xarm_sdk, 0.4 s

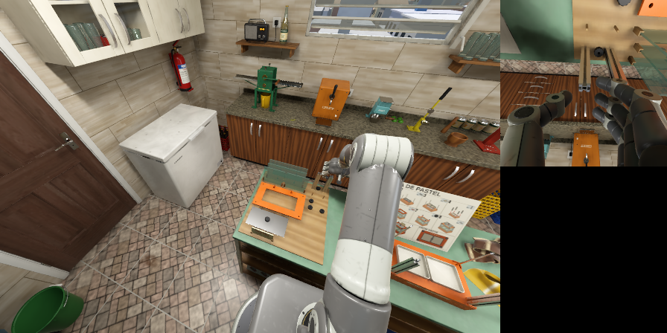R 809 -57 190, 44 -2 -90, 3 100 0, 37, tips 0 -31 176, 30 28 178, 0 29 178, -30 28 178. Base. Camera 16 184 934, 66 24 -72, 34 -94 0
arm.set_servo_cartesian([809.5, -57.2, 190.2, -179.9, 26.0, 178.2])
arm.set_gripper_position(207)
arm.move_thumb(0.0, -31.3, 176.2)
arm.move_index(30.3, 28.3, 177.9)
arm.move_middle(0.0, 29.1, 178.1)
arm.move_ring(-30.3, 27.9, 178.3)
base.move(0.0, 0.0, 0.0)

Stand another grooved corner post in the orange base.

arm.set_servo_cartesian([810.5, -59.7, 170.1, -180.0, 26.1, 178.2])
arm.set_gripper_position(205)
arm.move_thumb(0.0, -31.2, 176.3)
arm.move_index(30.3, 27.9, 177.5)
arm.move_middle(0.0, 29.4, 178.1)
arm.move_ring(-30.3, 28.1, 177.8)
